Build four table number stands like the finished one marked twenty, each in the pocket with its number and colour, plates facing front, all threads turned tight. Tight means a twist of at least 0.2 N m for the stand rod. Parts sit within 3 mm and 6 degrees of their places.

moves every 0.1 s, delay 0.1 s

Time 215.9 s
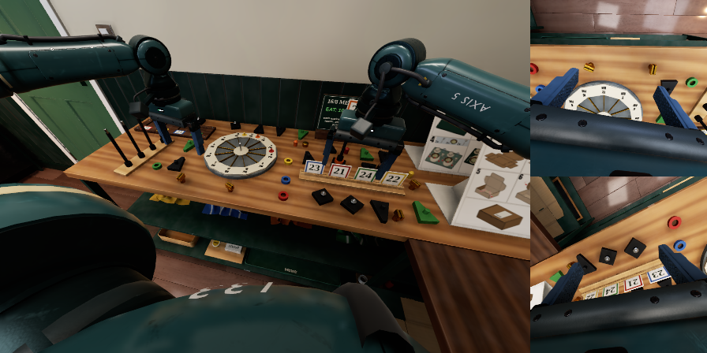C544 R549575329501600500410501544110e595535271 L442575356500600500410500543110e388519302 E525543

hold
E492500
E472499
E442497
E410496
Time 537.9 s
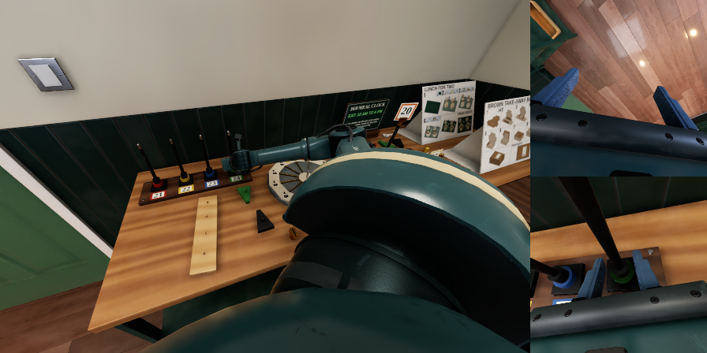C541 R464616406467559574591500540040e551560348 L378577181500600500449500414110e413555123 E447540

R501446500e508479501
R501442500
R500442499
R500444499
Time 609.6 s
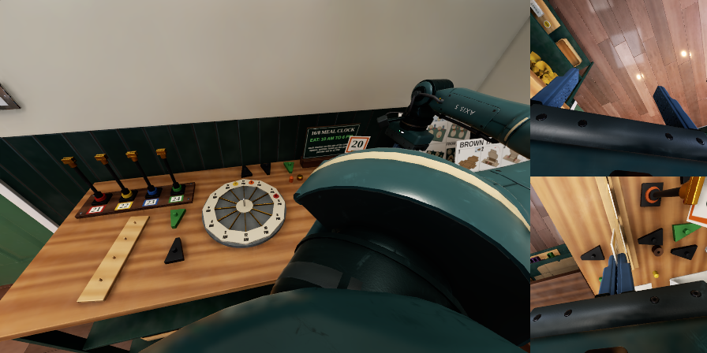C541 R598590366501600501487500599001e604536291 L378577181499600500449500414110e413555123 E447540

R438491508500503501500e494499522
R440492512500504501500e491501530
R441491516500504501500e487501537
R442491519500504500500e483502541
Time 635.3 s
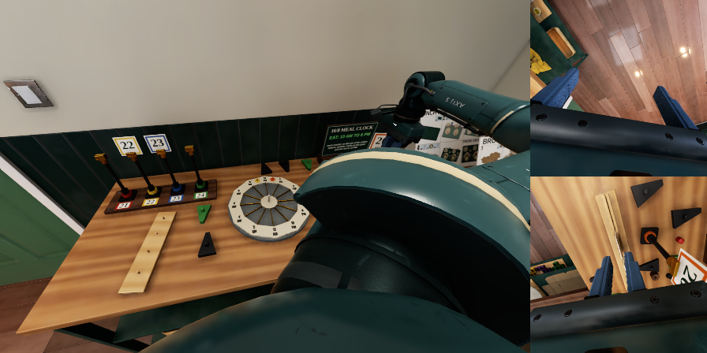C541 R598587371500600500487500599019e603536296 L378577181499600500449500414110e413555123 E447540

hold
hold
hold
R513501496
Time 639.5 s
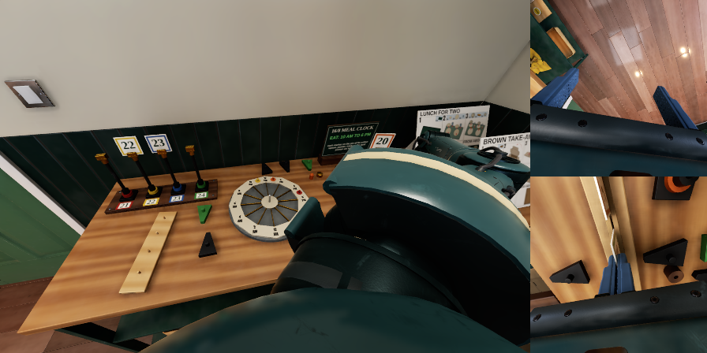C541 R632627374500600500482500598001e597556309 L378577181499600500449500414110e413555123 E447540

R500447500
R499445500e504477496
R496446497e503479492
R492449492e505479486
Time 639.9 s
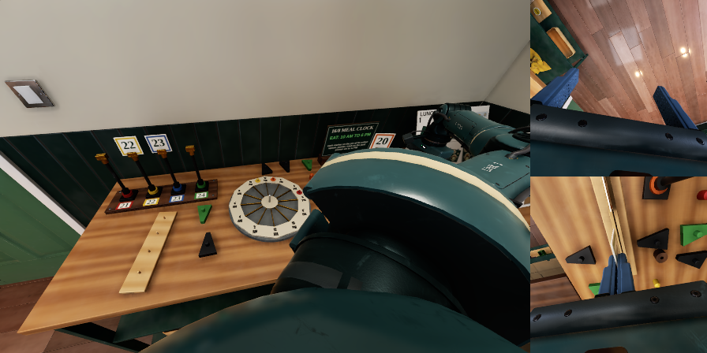C541 R632604374500600500482500598001e600545306 L378577181500600500449500414110e413555123 E447540

R482464481e510486473
R473479472
R474491474
R481496481
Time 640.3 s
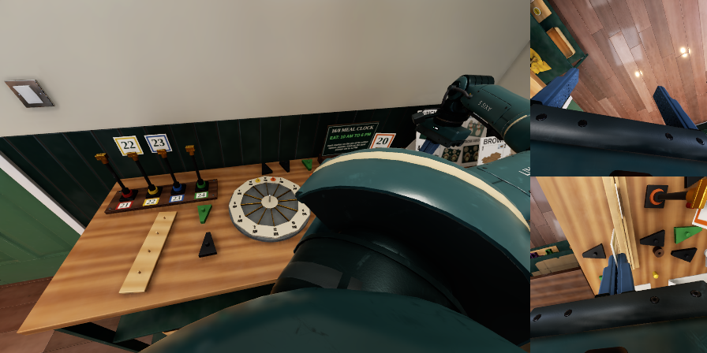C541 R625588367501600500482500598001e603538295 L378577181499600500449500414110e413555123 E447540

R490499491
hold
hold
hold
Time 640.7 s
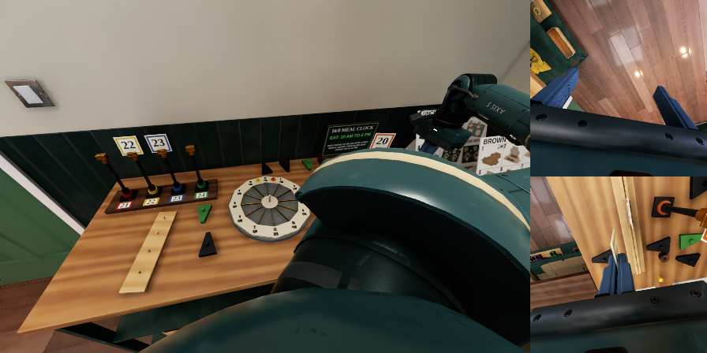C541 R620587362501600500482500598001e605538288 L378577181500600500449500414110e413555123 E447540

B501501501
B505505508
B513513520
B521522531
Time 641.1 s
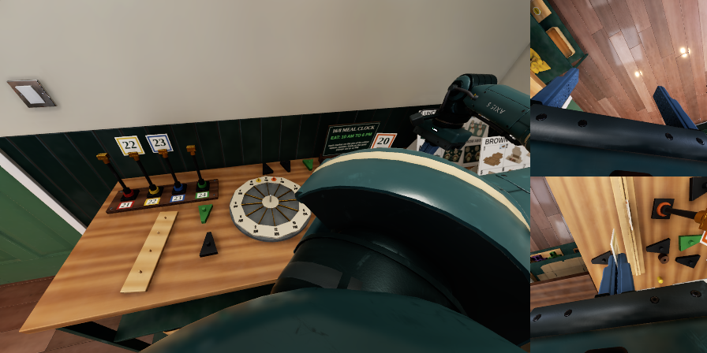C541 R620587362500600500482500598001e604538288 L378576181499600500449500414110e413555123 E447540

B525526537
B524525536
B518519528
B510510516
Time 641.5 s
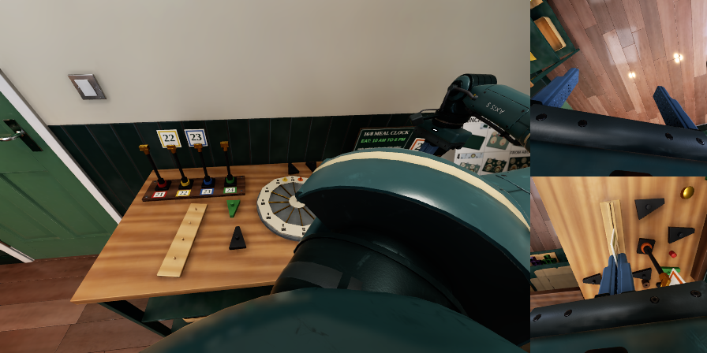C541 R620587362500600500482500598001e605538289 L378577181500600500449500414110e414555123 E447540

hold
hold
hold
hold
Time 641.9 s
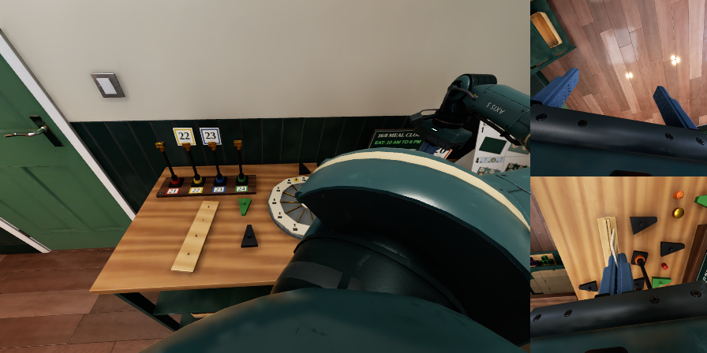C541 R620587362500600500482500598001e604538288 L378577181500600500449500414110e413555123 E447540

hold
hold
R498500501
R484498504
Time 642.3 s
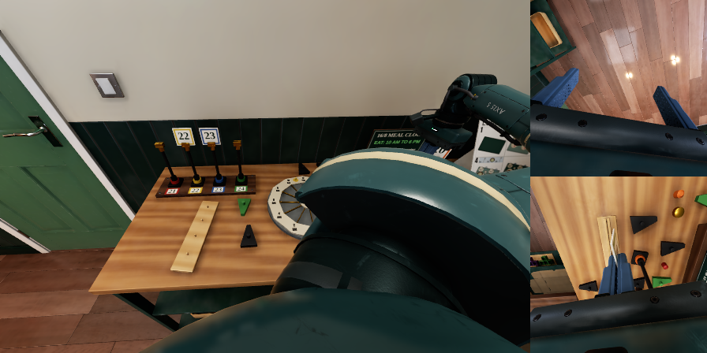C541 R620587362500600500482500598001e605538288 L378577181500600500449500414110e413555123 E447540

R467496509500501500500
R453495513
R443494516500502500500e497500515
R440494516e495501522
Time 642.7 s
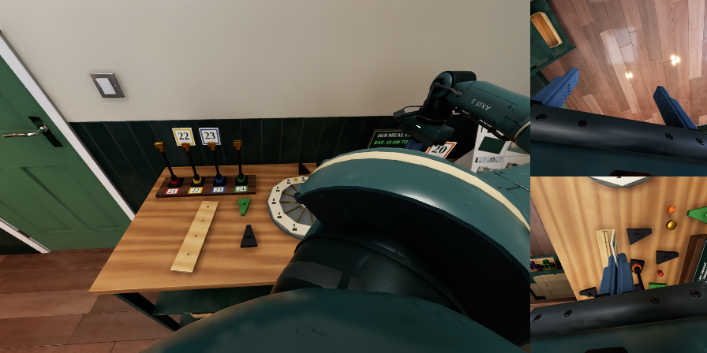C541 R607586366500600500483500599001e604536291 L378577181500600500449500414110e413555123 E447540

R439494516500502500500e493499525
R439494516e490498530
R439493516500502501500e488498532
R439494516e485501535
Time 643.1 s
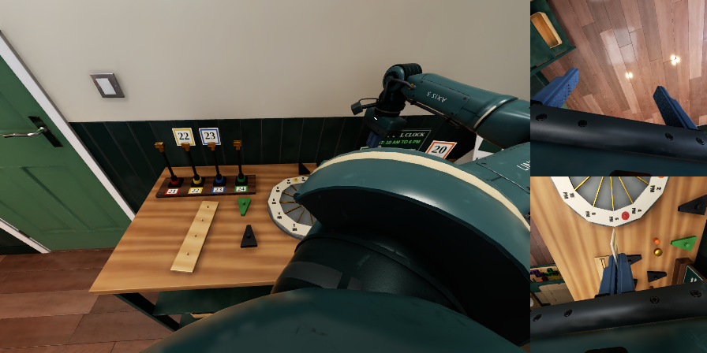C541 R580583373501600500486500599001e601536302 L378577181500600500449500414110e413555123 E447540

R439493516500502501500e482503537
R439494517e477503540
R439494517500502500500e472506542
R439494516
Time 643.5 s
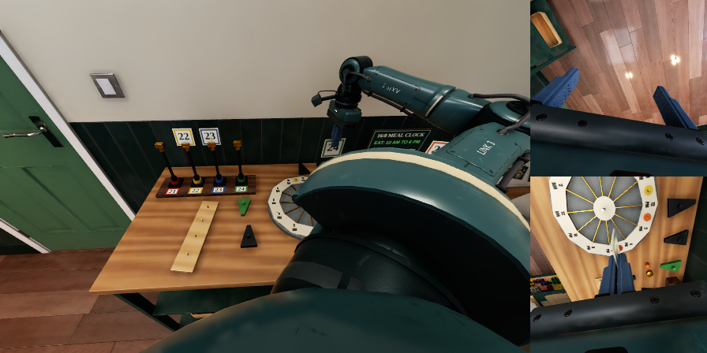C541 R553580381500600500488500599001e593537318 L378577181499600500449500414110e413555123 E447540

R440493516500502501500
R440494516
R439494516500501500500
R439494517500502500500
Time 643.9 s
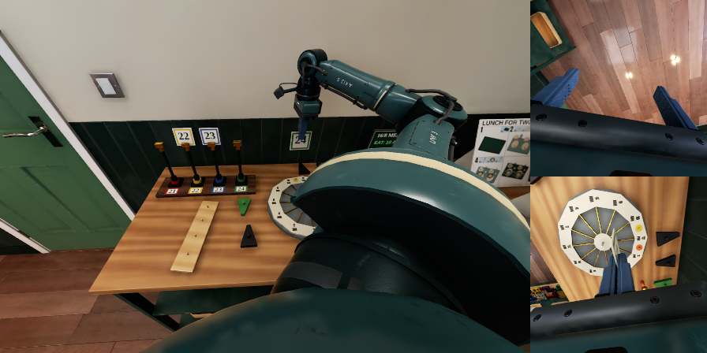C541 R526578388500600500491500600001e577541336 L378577181500600500449500414110e413555123 E447540

R439494517
R439494516500501500500
R439494516500502500500e441499519
R439495516
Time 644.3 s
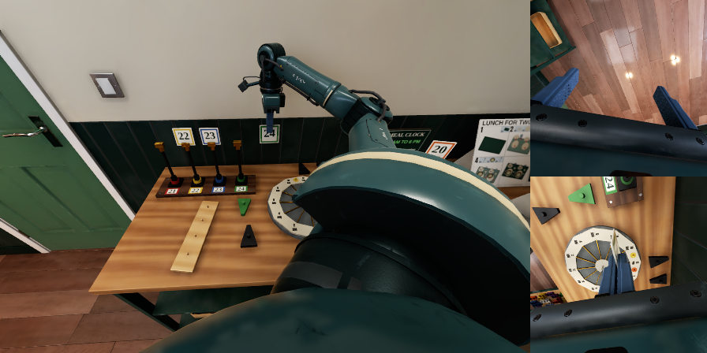C541 R500575396500600499494501600001e553545350 L378577181499600500449500414110e413555123 E447540

R443496515
R456500511501501500500
R471502508
R487502505
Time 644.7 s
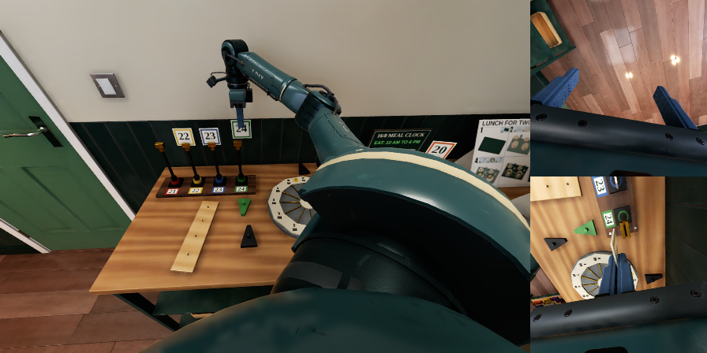C541 R476574402501600499496501600001e528543354 L378577181500600500449500414110e414555123 E447540

R496501502
hold
hold
R500507504
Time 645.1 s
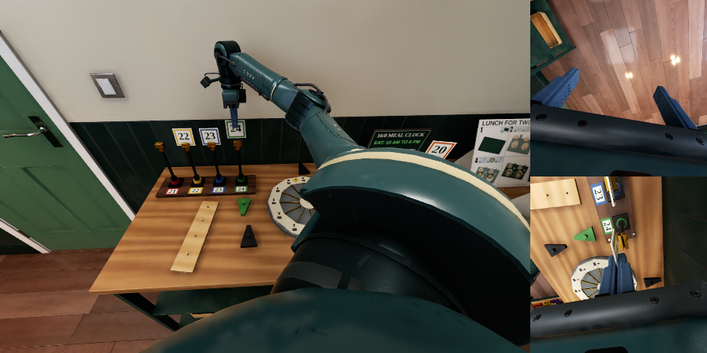C541 R472574404500600500496500600001e524542354 L378577181500600500449500414110e413555123 E447540

R499513508500499501500
R499514506
R500512503
R500511501
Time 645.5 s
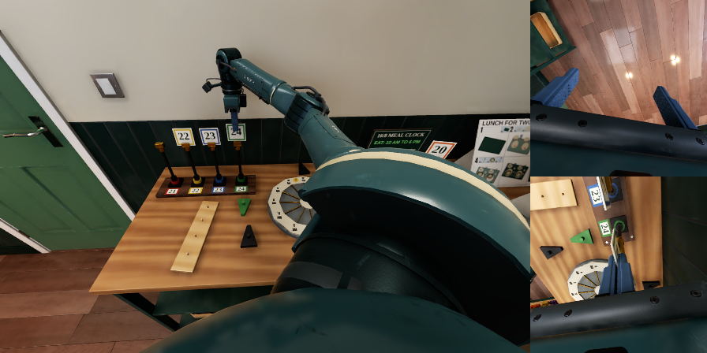C541 R472579406500600500495500600001e523543354 L378577181500600500449500414110e413555123 E447540

R500511501
R500507501
hold
R500501500
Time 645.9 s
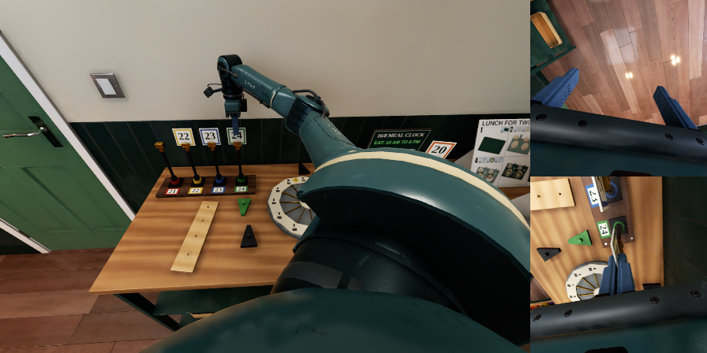C541 R472583406499600500495500600001e523545354 L378577181500600500449500414110e413555123 E447540

hold
hold
R500501500500500499518
hold
hold
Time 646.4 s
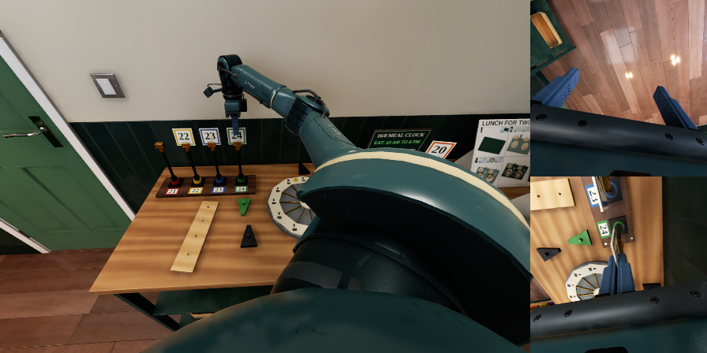C541 R472583406500600500495500600002e523545354 L378577181500600500449500414110e413555123 E447540

R500499500
hold
hold
R500497500
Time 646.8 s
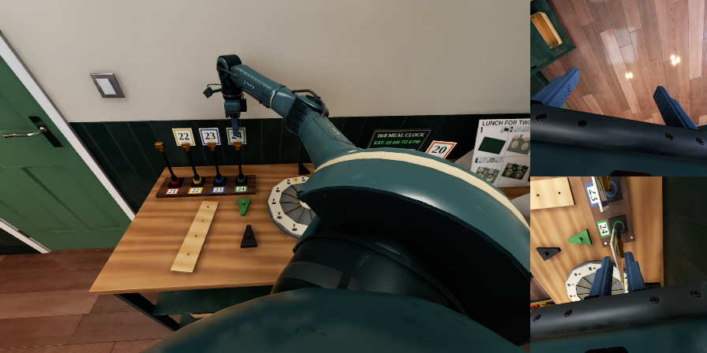C541 R472583406500600500495500600019e523545354 L378577181500600500449500414110e413555123 E447540

R500485500
R504473499
R522473493
R541479487
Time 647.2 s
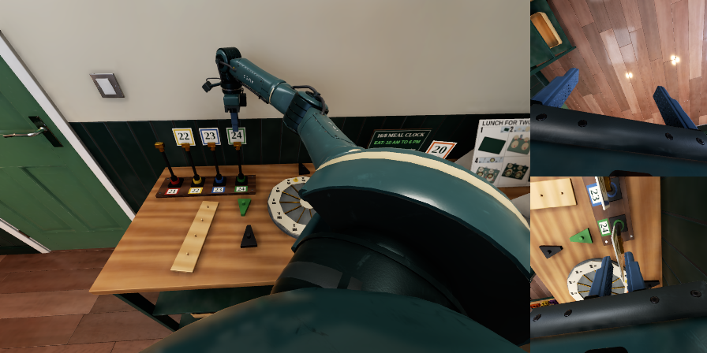C541 R473577406500600500495500600019e523542354 L378577181500600500449500414110e413555123 E447540

R553491486
R558501486
R559506486
R560508487
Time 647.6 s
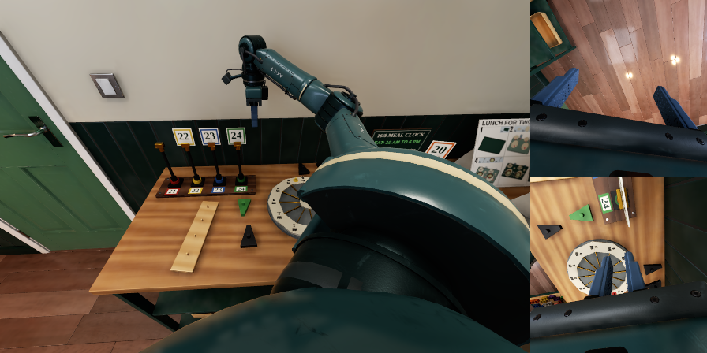C541 R493572400500600501495499600019e545544352 L378577181500600500449500414110e413555123 E447540

R560508488
R560507490500501500500
R559507491
R559507491
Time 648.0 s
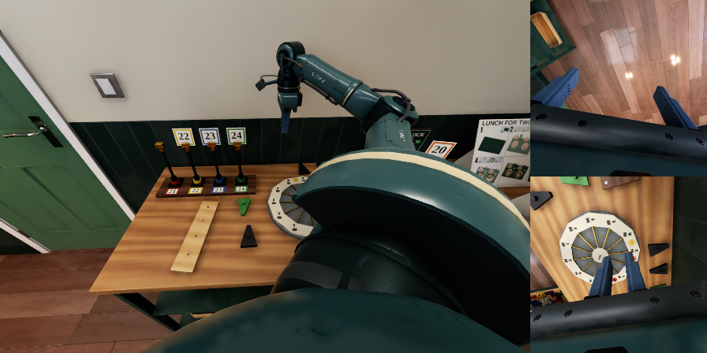C541 R519575394500600500496500600019e569543342 L378577181500600500449500414110e413555123 E447540

R559507491e538493468
R559507491e532494469
R559507491e529495468
R558507491
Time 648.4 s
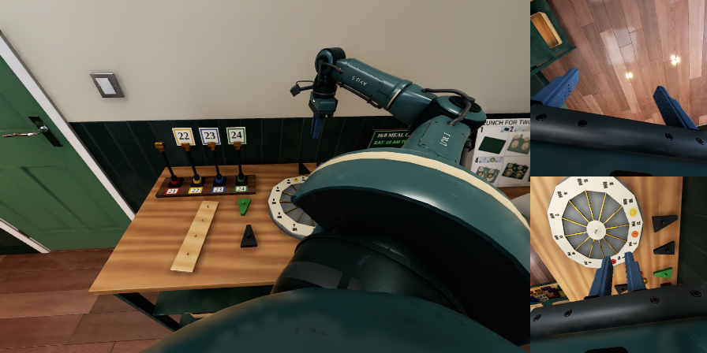C541 R546578390500600500496500600019e585539328 L378577181500600500449500414110e413555123 E447540

R558508490
R559508488
R558507487e516500473
R558507486
